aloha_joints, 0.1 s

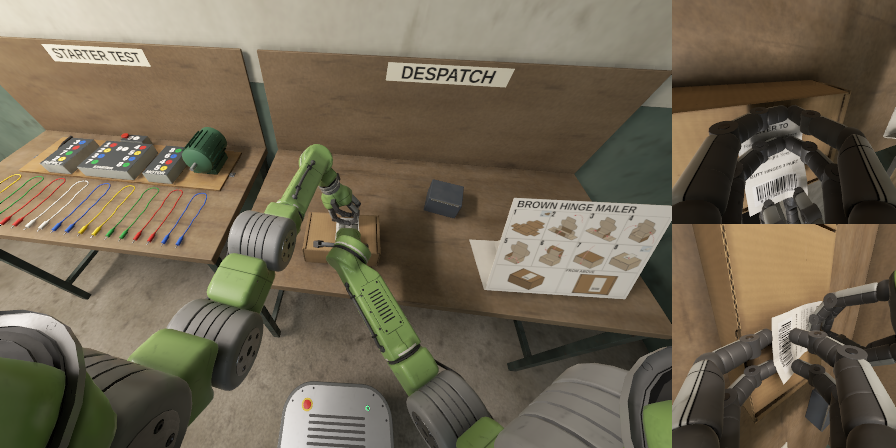R joints -33 -31 70 66 0 -81 58, 547 -11 910, 68 0 -74, 74 -1 68, 14, tips 18 -17 146, 18 13 146, -18 15 146, -18 -15 146. L joints -11 38 42 5 55 -100 128, 642 -18 895, -2 -41 -91, -1 -91 41, 0, tips 18 9 145, 18 -3 143, -18 -5 144, -18 8 146. Torso joints 723. Base. Camera 107 4 1562, 61 3 -79, 5 -100 0
[-0.196, 0.668, 0.732, 0.095, 0.957, -1.737, 2.238, 0.00, 0.018, 0.009, 0.145, 0.018, -0.003, 0.143, -0.018, -0.005, 0.144, -0.018, 0.008, 0.146, -0.567, -0.546, 1.217, 1.146, -0.006, -1.408, 1.009, 0.11, 0.018, -0.017, 0.146, 0.018, 0.013, 0.146, -0.018, 0.015, 0.146, -0.018, -0.015, 0.146, 0.723, 0.000, 0.000, 0.000]

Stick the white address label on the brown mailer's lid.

[-0.194, 0.677, 0.710, 0.095, 0.954, -1.731, 2.231, 0.00, 0.018, 0.007, 0.144, 0.018, -0.007, 0.145, -0.018, -0.006, 0.144, -0.018, 0.004, 0.145, -0.570, -0.550, 1.219, 1.147, -0.001, -1.414, 1.011, 0.12, 0.018, -0.017, 0.146, 0.018, 0.012, 0.145, -0.018, 0.015, 0.146, -0.018, -0.016, 0.146, 0.723, 0.000, 0.000, 0.000]
